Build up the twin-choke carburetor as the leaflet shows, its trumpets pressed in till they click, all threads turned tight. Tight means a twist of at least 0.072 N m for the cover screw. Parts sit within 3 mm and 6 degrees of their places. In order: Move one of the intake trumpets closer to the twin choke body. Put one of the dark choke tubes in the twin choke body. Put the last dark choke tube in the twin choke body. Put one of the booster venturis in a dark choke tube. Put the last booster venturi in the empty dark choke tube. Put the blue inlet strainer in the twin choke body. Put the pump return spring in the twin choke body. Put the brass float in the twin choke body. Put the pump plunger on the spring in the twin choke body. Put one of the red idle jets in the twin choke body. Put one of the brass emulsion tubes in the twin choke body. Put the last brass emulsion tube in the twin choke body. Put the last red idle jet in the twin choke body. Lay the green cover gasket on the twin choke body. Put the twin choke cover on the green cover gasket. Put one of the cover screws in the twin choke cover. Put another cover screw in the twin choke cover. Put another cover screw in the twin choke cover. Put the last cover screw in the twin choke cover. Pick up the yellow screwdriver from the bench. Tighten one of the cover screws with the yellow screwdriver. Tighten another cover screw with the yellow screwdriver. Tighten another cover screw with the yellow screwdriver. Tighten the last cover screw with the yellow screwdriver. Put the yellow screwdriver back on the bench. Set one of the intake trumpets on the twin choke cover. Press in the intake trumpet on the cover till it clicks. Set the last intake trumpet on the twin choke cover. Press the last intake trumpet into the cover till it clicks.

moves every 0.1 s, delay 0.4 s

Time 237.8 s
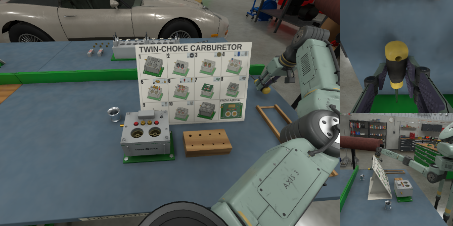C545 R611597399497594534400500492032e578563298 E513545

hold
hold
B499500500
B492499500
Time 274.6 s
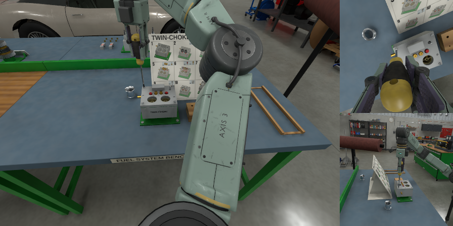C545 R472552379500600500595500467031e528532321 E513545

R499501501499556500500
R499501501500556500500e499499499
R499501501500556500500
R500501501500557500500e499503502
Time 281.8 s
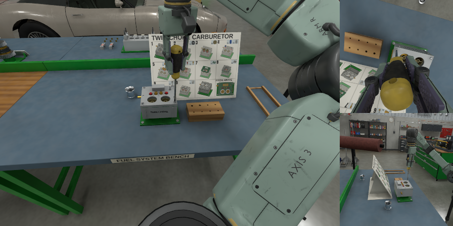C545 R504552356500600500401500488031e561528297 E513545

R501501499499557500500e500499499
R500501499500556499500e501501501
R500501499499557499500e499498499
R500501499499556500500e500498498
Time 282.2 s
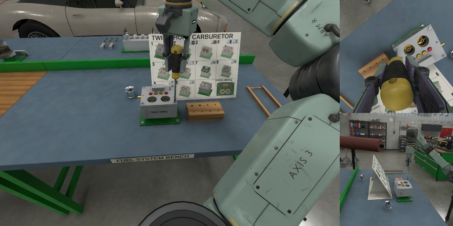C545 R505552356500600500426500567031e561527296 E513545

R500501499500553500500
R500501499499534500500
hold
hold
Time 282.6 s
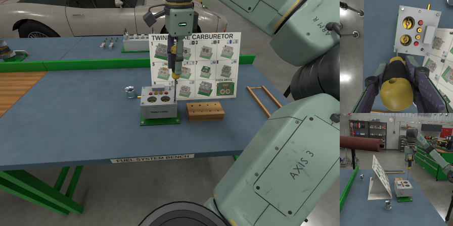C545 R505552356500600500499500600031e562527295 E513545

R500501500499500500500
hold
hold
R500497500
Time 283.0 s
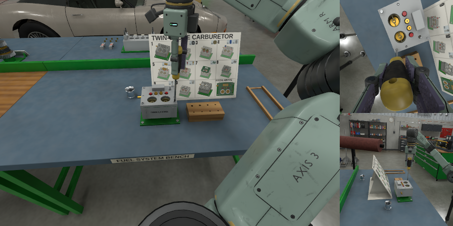C545 R505552356499600500529500596031e561525293 E513545

R500494500500496499500e498503504
R499494500500476500500e500511511
R500498500500454500500e502519517
R501500501500443500500e502518516
R500500501500442500500e500510510
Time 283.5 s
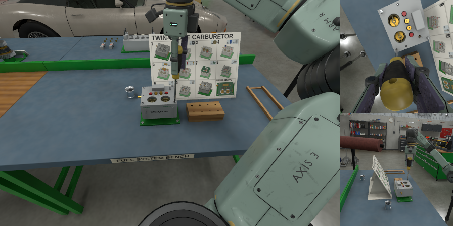C545 R505552356500600500529501596031e561525294 E513545

R499499501500443500500e499502504
R499500501500441500500e499499501
R500500501500441500500e499499500
R500500501500442500500e499500500
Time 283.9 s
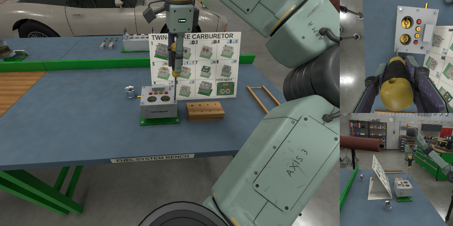C545 R505550356500600500464500593031e561531300 E513545

R499500501500442500500e499500501
R499500500500443500500e499500501
R499500500500441500500e500500500
R499499500500442500500e500500500
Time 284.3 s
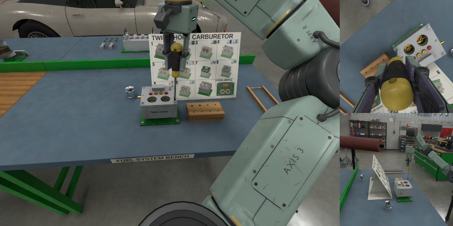C545 R505551356500600500405500533031e561532300 E513545

R498499500500441500500e500500500
R499500499500442500500e500501500
R499500499500441500500e501501500
R499500499500442500500e501500500
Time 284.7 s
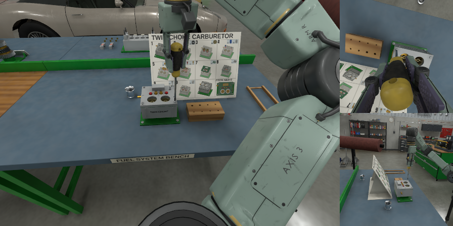C545 R504551356500600500408500460031e561532300 E513545

R499500499500442500500e501500499
R500500499500441500500e501501499
R500499499500441500500e501500498
R500499499500442500500e501500499
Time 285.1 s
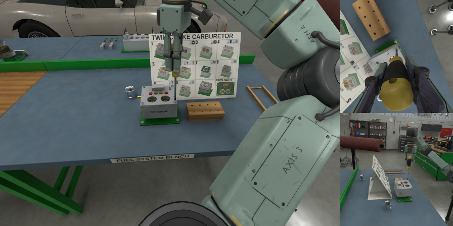C545 R504551356500600500471500404031e561532301 E513545

R501500499500441500500e501500499
R501501499500446500500e501501499
R501504499500465500500e502502499
R500506500500491500500e502501499
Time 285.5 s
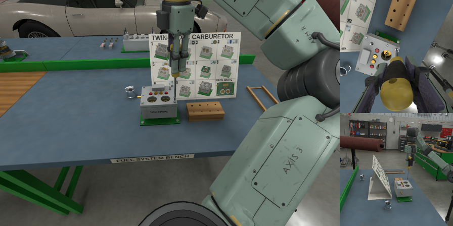C545 R504551356500600500563500422031e561532300 E513545

R500504501500522500500e501492493
R499502501500546500500e498482486
R499501501500557500500e498486489
R500501501500558500500e499498498
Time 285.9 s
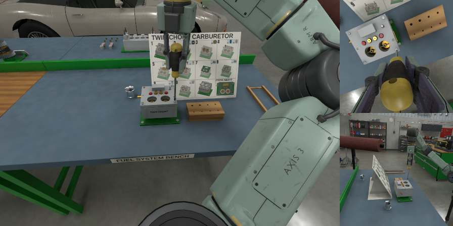C545 R504552355500600500596500473031e562532300 E513545

R500501501500557500500e499501501
R500501501500557500500e499501501
R500501501500558500500e500501502
R501501501500559500500e500500501
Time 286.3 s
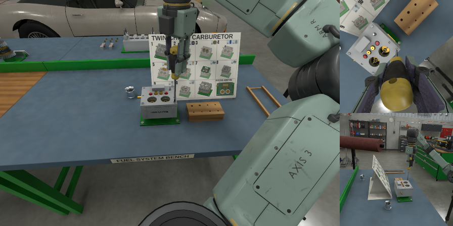C545 R504552356500600501559501420031e561528297 E513545

R501501501500558500500e500499499
R501501501500558500500e500501501
R501501501500559500500e500501501
R501501500500558500500e500499499
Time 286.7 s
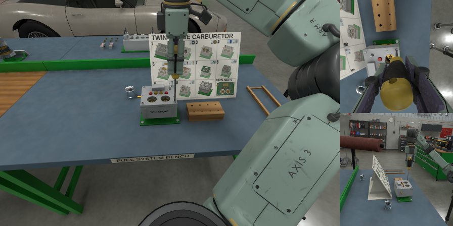C545 R504552356500600501478501402031e561528297 E513545

R502501500500558500500e501501500
R502501500500559500500e500498498
R501501500499558500500e500499499
R501501499500558500500e501501501
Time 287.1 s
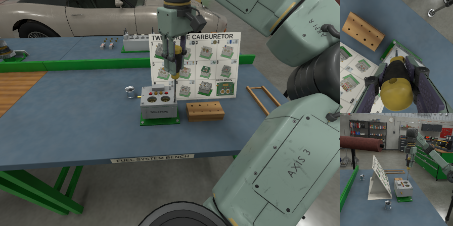C545 R504552356500600500412500453031e561528297 E513545

R501501499500559499500e501503502
R501501499500559500500e500501500
R500501499499558500500e500499498
R500501499499558500500e500500500
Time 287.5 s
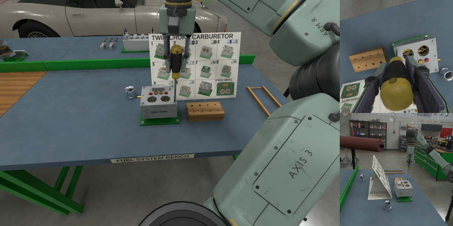C545 R505552356500600500407500536031e561528296 E513545

R500501499500558500500
R500501499500554500500e498490491
R500501499500535500500
R499501500499513499500
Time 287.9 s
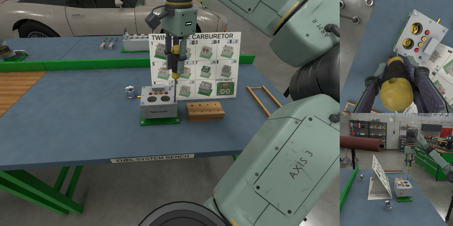C545 R505552356500600500468500595031e562528296 E513545

hold
R500501500
hold
R501497500
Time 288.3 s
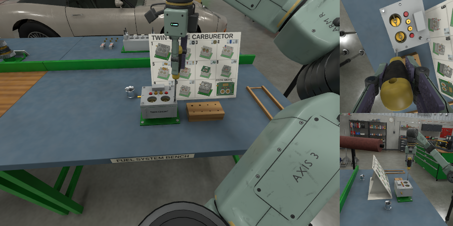C545 R505552356499600500527500596031e561525293 E513545

R500494500500495500500
R500495500500476500500
R500498500500455500500
R500500501500444500500e503521519
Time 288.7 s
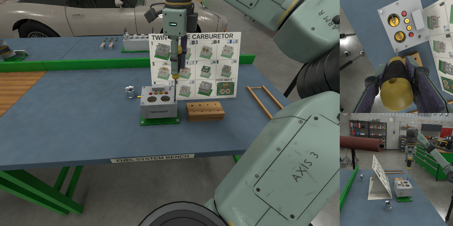C545 R505552356500600500530500596031e561524293 E513545

R500500502500441500500e501512511
R500499501500441500500e499503504
R500499501500441500500e499500501
R499500501500442500500e499499501
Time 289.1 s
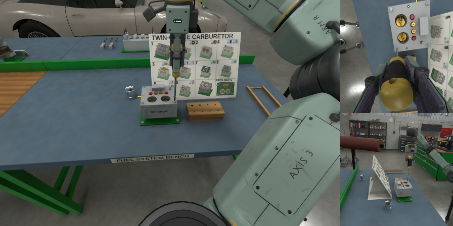C545 R505551356500600500485500599031e562531299 E513545

R499500501500441500500e499499500
R499500500500442500500e499500500
R499500500500441500500e499500501
R499500500500442500500e499500501
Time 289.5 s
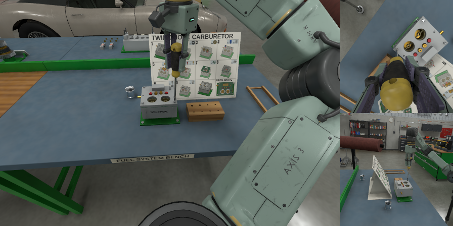C545 R505551356500600500415500553031e561532300 E513545

R499500500500442500500e500500501
R499499500500442500500e500500500
R499499499500442500500e500500500
R499500499500443500500e500501500
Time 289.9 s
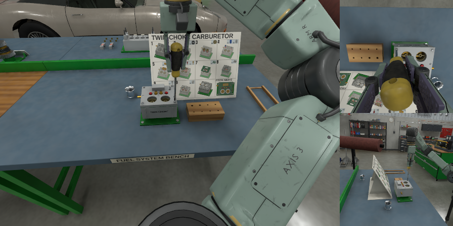C545 R504551356500600500405500470031e561532300 E513545

R499500499500442500500e501501500
R500500499500441500500e500500500
R500500499500442500500e501500499
R500500499500441500500e501500499
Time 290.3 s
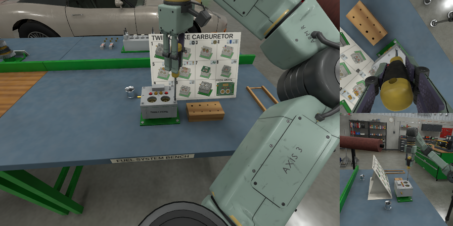C545 R504551356500600500451500413031e561532301 E513545

R500499499500441500500e501500499
R500499499500442500500e501500499
R501500499500445500500e501500499
R501504499500466500500
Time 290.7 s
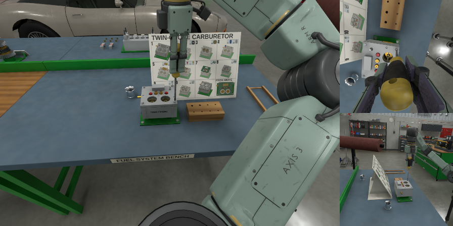C545 R504551356500600500544500410031e561532301 E513545

R500507500500490500500e503502498
R499505501500522500500e500492492
R499501501500546500500e498482485
R500501501500557500500e498487489
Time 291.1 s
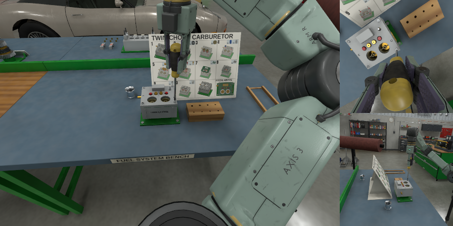C545 R504551355500600500595500469031e562533300 E513545

R500501501500559500500e499493495
R500501501500557500500e499499500
R500501501500558500500e500502502
R500501501500558500500e500504504
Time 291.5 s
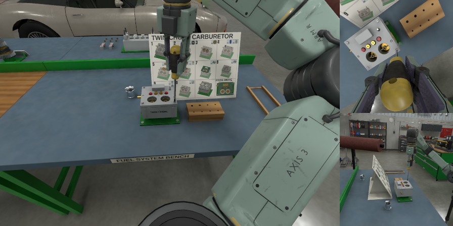C545 R504553356500600500575500434031e561528297 E513545

R501501501500558500500e499501502
R501501501500558500500e499499500
R501501501500558500500e500501501
R501501501500559500500
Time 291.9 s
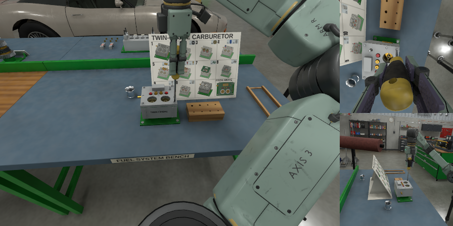C545 R504552356500600501500501400031e561528297 E513545

R501501500500559500500e500497498
R501501500500558500500e501503501
R501501500499558500500e500502501
R501501500499559500500e500499499
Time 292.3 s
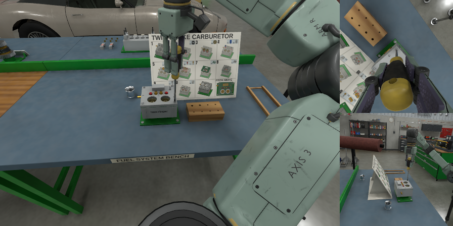C545 R504552356500600501424501435031e561527296 E513545

R501501499500559500500e502501500
R501501499500559500500e502505503
R501501499499559500500e501503501
R500501499499558500500e500499499
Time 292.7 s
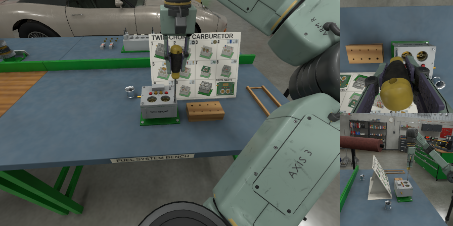C545 R504552356500600500400500505031e561527296 E513545

R500501498500558500500e501501500
R500501498500558500500
R500501499499554500500e498490491
R500501500499536500500
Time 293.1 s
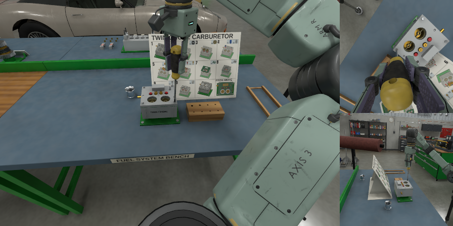C545 R505552356500600500448500585031e561528296 E513545

hold
R500501500
hold
hold
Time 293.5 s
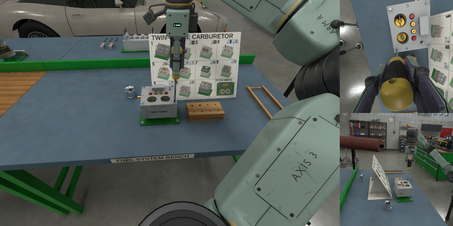C545 R505553356500600500524500597031e561525293 E513545

R500497500
R500494500499496500500
R500495500500476500500
R500498501500454500500
R500500501500444500500e502521518
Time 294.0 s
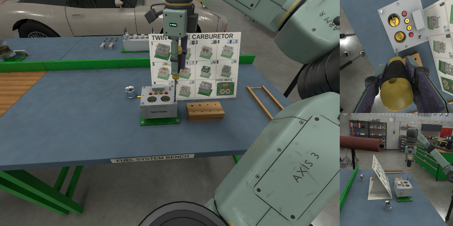C545 R505552356500600500529500596031e561525293 E513545

R500500501500443500500e500512511
R500499501500442500500e499503504
R500499501500442500500e499499501
R499500501500442500500e499499501
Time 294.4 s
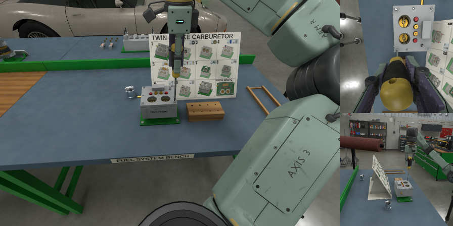C545 R505551356500600500474500596031e561531299 E513545

R499500501500441500500e499500501
R499500501500443500500e499500500
R499500500500443500500e500500500
R499499500500441500500e500500500
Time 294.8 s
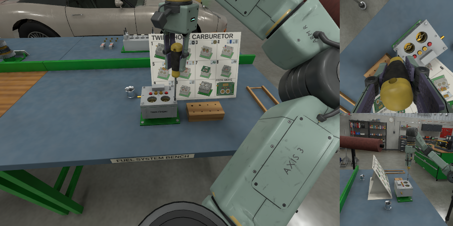C545 R505551356500600500410500543031e561532300 E513545

R499499500500441500500e500500500
R499500500500442500500e500501500
R499500499500442500500e501501500
R499500499500442500500e501501500
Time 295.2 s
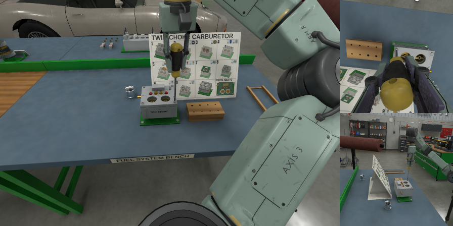C545 R504551356500600500405500470031e561532300 E513545

R499500499500441500500e501500499
R499500499500442500500e501500499
R500499499500442500500e501500499
R500499499500443500500e501501499
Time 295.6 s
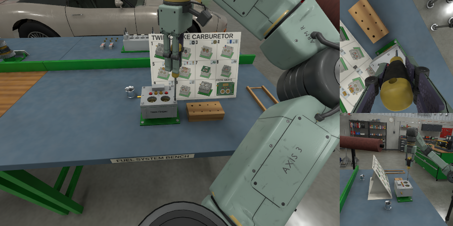C545 R504551356500600500471500404031e561532301 E513545

R500500499500442500500e501501499
R501500499500442500500e501500499
R501500499500444500500e501500499
R500503499500465500500
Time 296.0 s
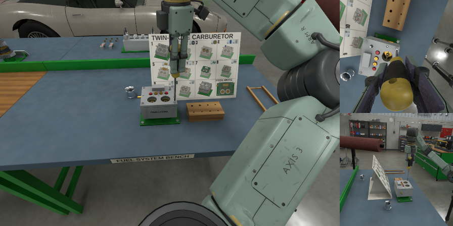C545 R504551356500600500554500416031e561532301 E513545

R500507500500492500500e502501498
R500505500500522500500e501492492
R500502500500545500500e498482485
R499501501500557500500e498486490
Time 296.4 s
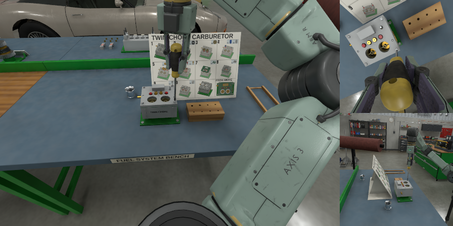C545 R504551355500600500596500472031e562533301 E513545

R500501502499559500500e498493496
R500501502499558500500e498497499
R500501501500558500500e499501501
R500501501500558500500e500501501
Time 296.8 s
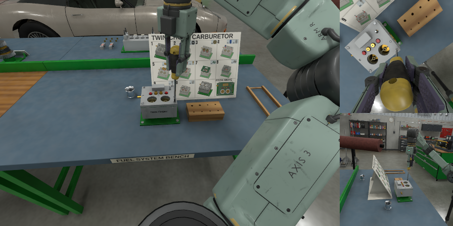C545 R504553356500600501568501427031e562528296 E513545

R501501501500558500500e499498500
R501501501500558500500e500500501
R501501501500557500500e500502502
R501501501499558500500e499499500
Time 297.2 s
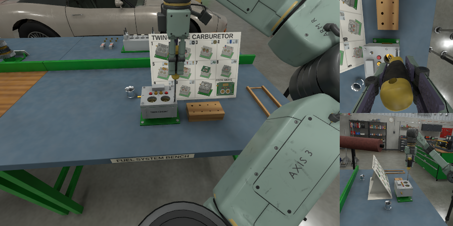C545 R504553356500600501489501401031e561528296 E513545

R501501500499559500500e499499499
R501501499500559500500e501502501
R501501499500559500500e501501500
R501501500499559500500e500499499
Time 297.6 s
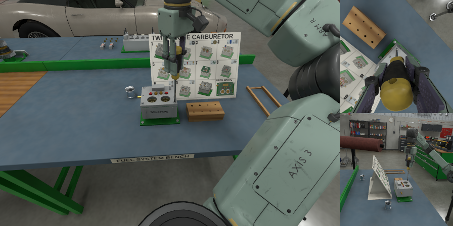C545 R504553357500600500418500443031e561527296 E513545

R501501500499558500500e500501501
R500501499500558500500e501501501
R500501499500559500500e501502500
R500501499500558500500e501502500
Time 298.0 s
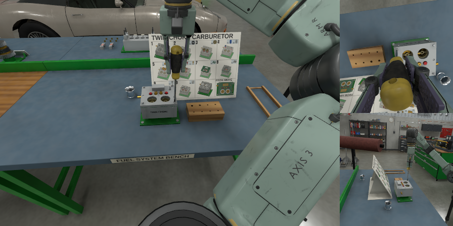C545 R505553356500600500404500526031e561527296 E513545

R500501499500558500500e501503501
R500501499500559500500
R500501499500554500500e499489491
R500501499500534500500
